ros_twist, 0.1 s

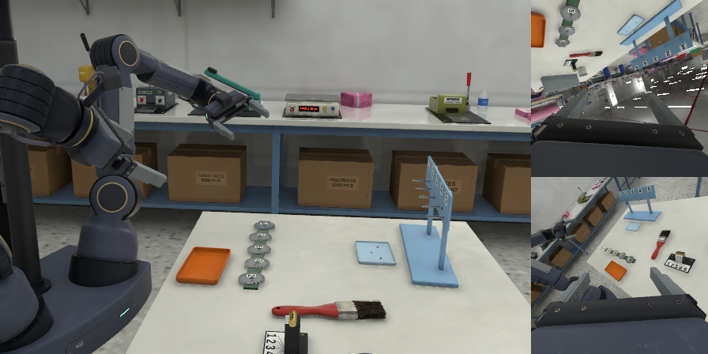R 358 -100 349, 17 85 -51, 81 -41 -42, 110. L 266 496 295, 88 -37 -31, 47 79 40, 110. Base. Camera 884 -808 566, -38 88 -28, 92 40 2

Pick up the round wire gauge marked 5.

right_twist: {linear: {x: 0.000, y: 0.000, z: 0.000}, angular: {x: 0.00, y: 0.00, z: 0.00}}
right_gripper: {position: 0.110}
left_twist: {linear: {x: 0.000, y: 0.000, z: 0.000}, angular: {x: 0.00, y: 0.00, z: 0.00}}
left_gripper: {position: 0.110}
cmd_vel: {linear: {x: 0.029, y: -0.017}, angular: {z: 0.00}}
